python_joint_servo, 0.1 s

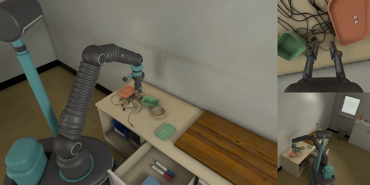R joints -56 34 89 0 57 26, 401 503 459, 0 -1 -100, -50 87 0, 30. Torso joints 89. Camera 399 -596 1282, 0 79 -61, 100 -4 -4
arm.servo_j([-0.977, 0.596, 1.559, -0.003, 0.991, 0.453])
arm.gripper.move(0.030)
torso.move(0.089)

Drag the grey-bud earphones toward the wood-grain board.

arm.servo_j([-0.976, 0.598, 1.561, -0.003, 0.988, 0.469])
